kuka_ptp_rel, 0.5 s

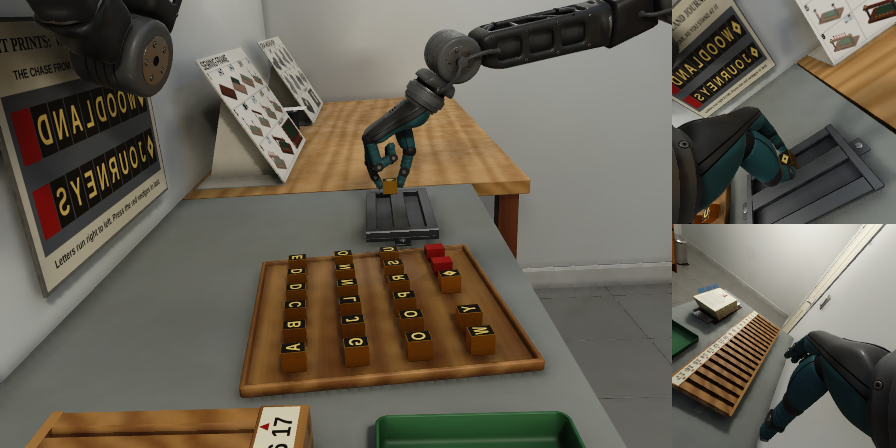R joints 17 20 6 118 21 -98 4, 531 -331 1217, 0 0 -100, 100 0 0, 96, tips 15 -12 123, 21 106 124, 4 106 125, -13 107 122. L joints -23 37 -75 123 -6 -47 -13, -22 -25 942, 0 0 -100, -2 100 0, 9, tips 15 -29 124, 15 -62 125, 7 -45 63, -10 -43 56. Torso joints 676. Camera 894 -45 1213, -93 -8 -35, -5 100 -8

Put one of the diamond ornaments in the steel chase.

L: PTP_REL {A1 -8.14, A2 -1.41, A3 -1.70, A4 -3.91, A5 -11.98, A6 3.40, A7 3.91}
L: GRIP(0.0)
